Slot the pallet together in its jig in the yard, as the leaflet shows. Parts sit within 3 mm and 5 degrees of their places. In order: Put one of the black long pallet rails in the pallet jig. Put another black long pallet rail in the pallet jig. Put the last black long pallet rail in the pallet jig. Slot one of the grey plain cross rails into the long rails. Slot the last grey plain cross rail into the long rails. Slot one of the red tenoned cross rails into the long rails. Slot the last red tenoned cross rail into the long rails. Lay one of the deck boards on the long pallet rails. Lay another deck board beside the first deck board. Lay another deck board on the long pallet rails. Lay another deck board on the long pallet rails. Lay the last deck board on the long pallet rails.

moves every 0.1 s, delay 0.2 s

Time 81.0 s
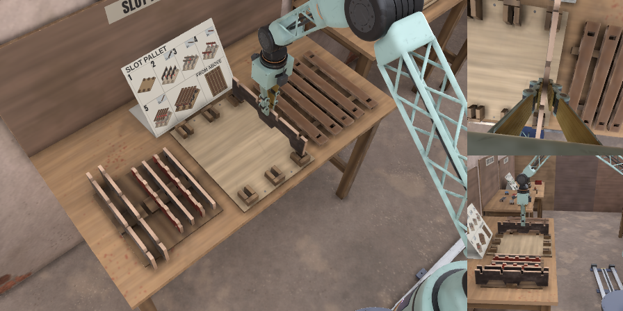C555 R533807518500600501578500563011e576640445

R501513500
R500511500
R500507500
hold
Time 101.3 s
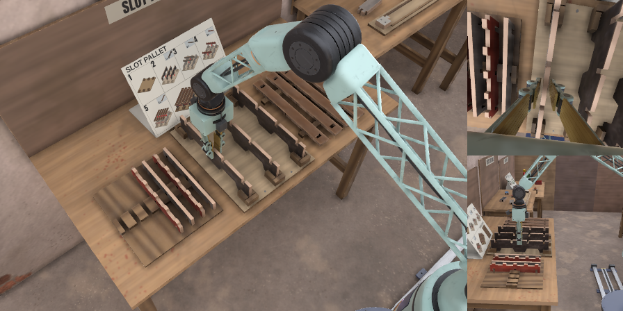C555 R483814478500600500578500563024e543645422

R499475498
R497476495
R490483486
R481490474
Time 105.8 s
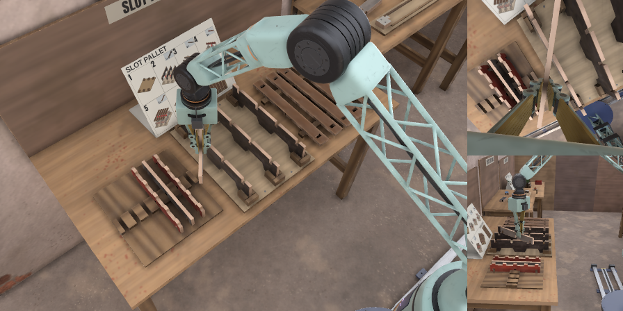C555 R475794471500600499600500494011e545634414

R514500528501518500500
R515500527500518499500
R515500527501518500500
R514500528501519500500
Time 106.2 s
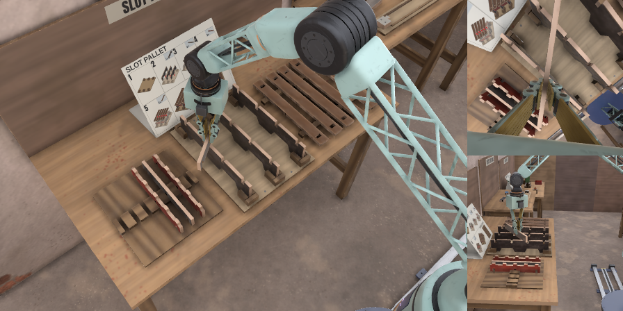C555 R483794484500600499593500463011e549636420

R515500527501519500500
R515502527501518500500
R514505527501518500500
R513508525501518499500
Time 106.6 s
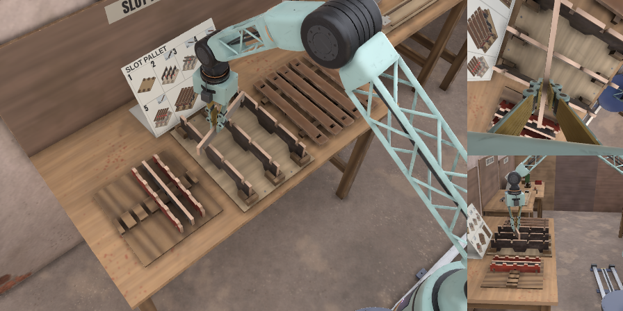C555 R488794494499600499581500441011e553639427

R510512518501514499500
R506514510501510500500
R502511504501505500500
hold
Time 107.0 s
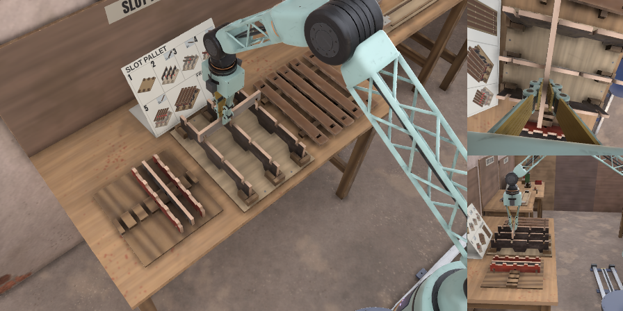C555 R494800504500600499563499423011e555644433

R500499500501500500500
hold
hold
R500506500
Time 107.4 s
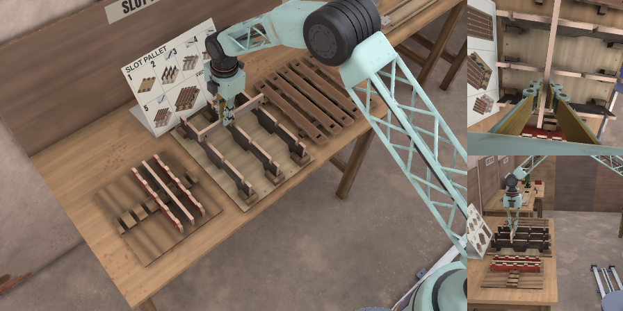C555 R494801504500600500562500422011e555644433

R500512500
R500516500
R500515500
R500515500
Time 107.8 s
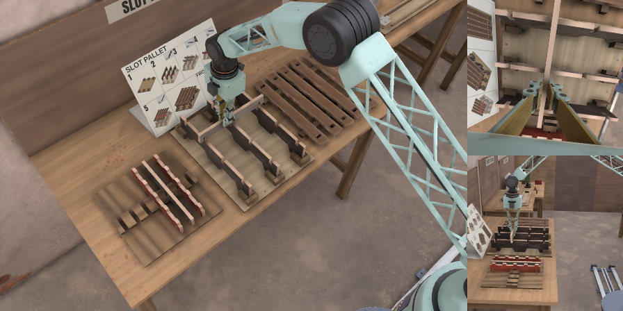C555 R494805504500600499562500422011e554647434

R500515500
R500513500
R500511500
R500508500
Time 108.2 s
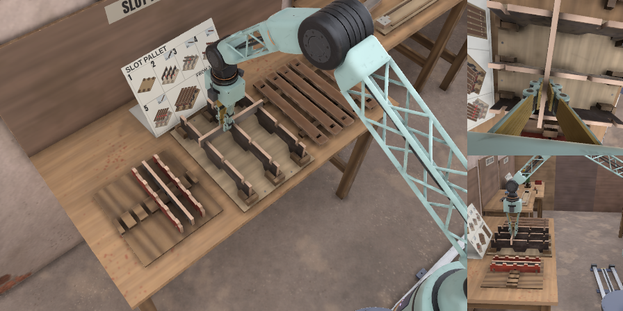C555 R494811504500600500562500422011e552650436

hold
hold
hold
hold
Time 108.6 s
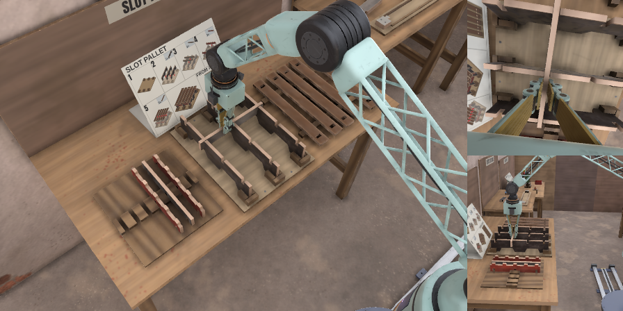C555 R494813504500600500562500422011e552652436

R500501500500500500513
hold
R500500500
hold
R500498500
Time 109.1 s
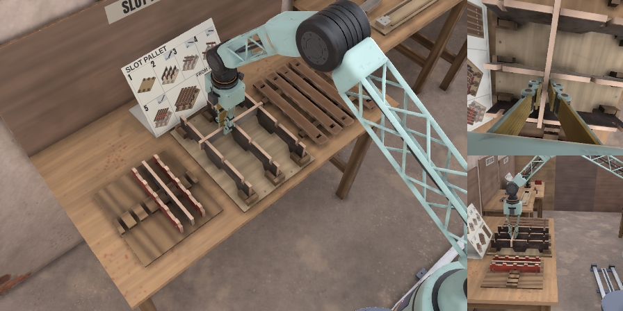C555 R494813504500600500562500422024e552652436

R500489500
R499479499500499500500
R496472493500493500500
R490474486500486500500
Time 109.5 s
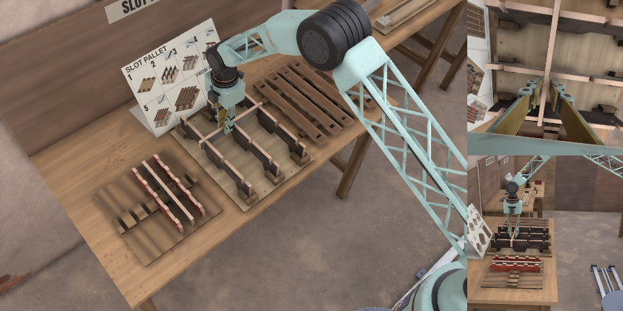C555 R494807504499600500564500423024e553649435

R485481478500483499500
R481489473500482499500
R480496471499482500500
R480498470499482500500
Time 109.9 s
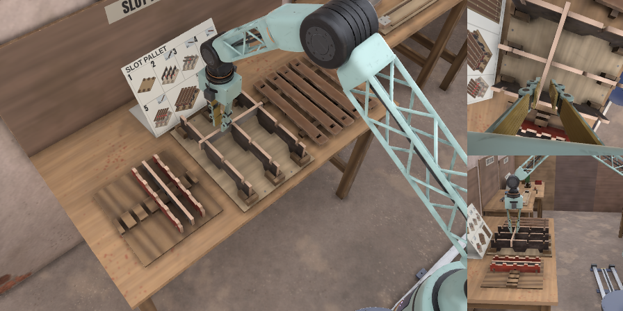C555 R486800494500600500582500442024e551642428

R480499471499482500500
R479500470500482500500
R480500471500482500500
R480500470499482500500
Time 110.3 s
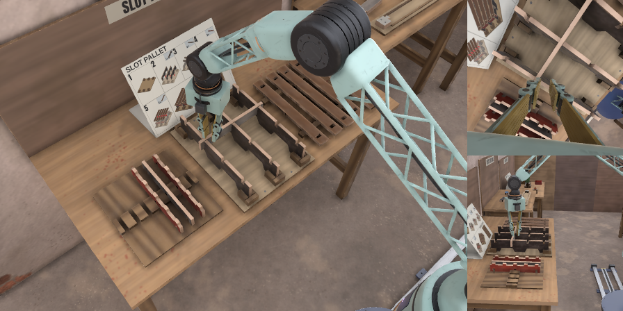C555 R477800481500600501594500467024e545640420

R480500471499482500500
R480502471499482500500
R479502470499482500500
R479503470499483500500
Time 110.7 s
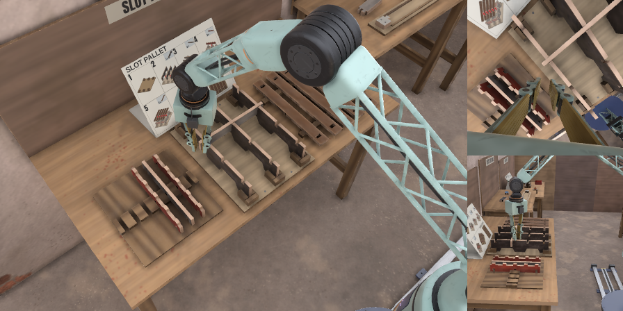C555 R470800470500600500600500490024e539639413

R480503470500483501500
R480504471500482501500
R480506471499482501500
R480509471499482500500
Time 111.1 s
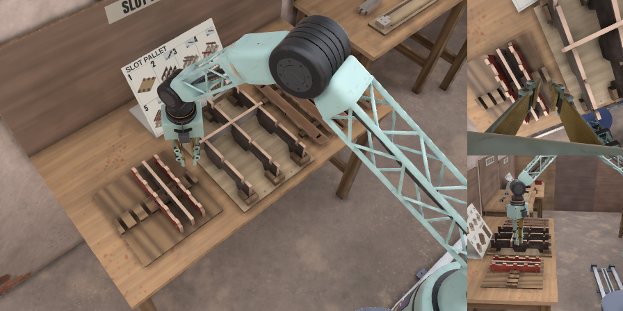C555 R460801457500600501598500517024e533639405

R481510472499482500500
R481512473500482500500
R484519476500482501500
R486524479499483501500
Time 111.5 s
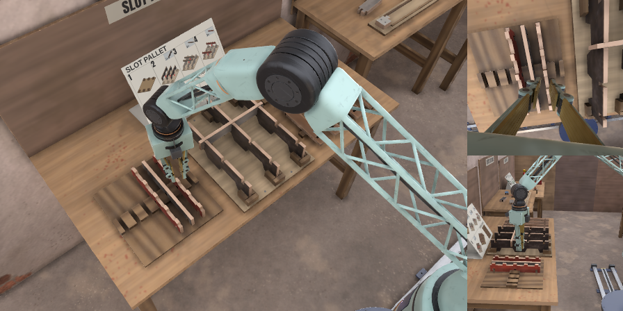C555 R451807444501600501588499547024e527643399

R491524487499487501500
R496521495500491501500
R500513498500495501500
hold
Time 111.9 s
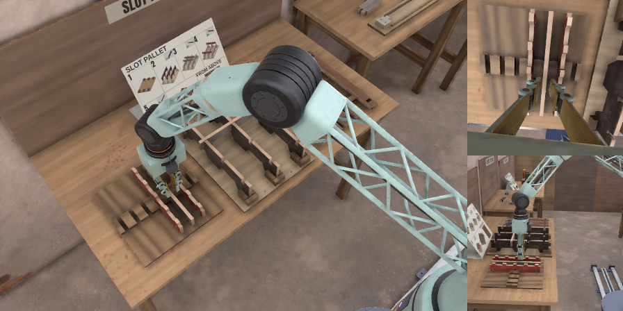C555 R448816439500600500578499562024e521649397

hold
hold
R499510501
R500518500
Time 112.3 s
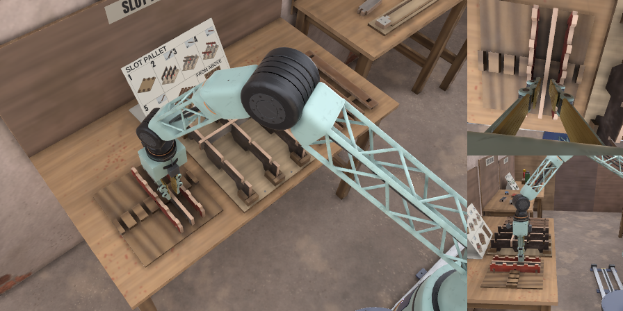C555 R447817439500600500578500562024e521650397

R500522500
R500518500
R500510500
hold
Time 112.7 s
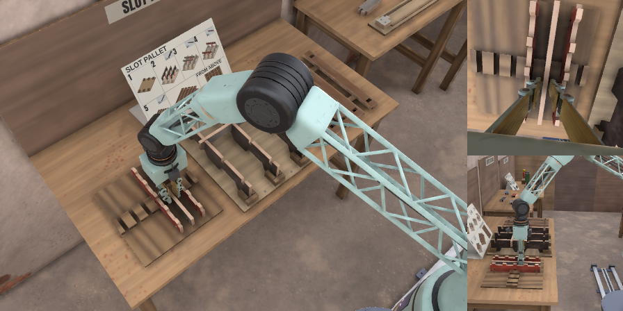C555 R447825439500600500578500562024e519655398

hold
R500500500500500500476
hold
hold
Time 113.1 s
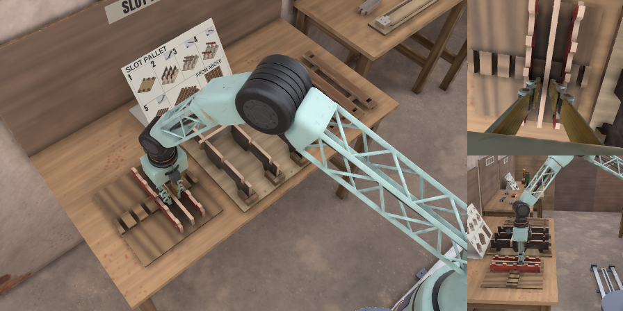C555 R447826439500600500578500562023e518656398

hold
hold
hold
R500498500
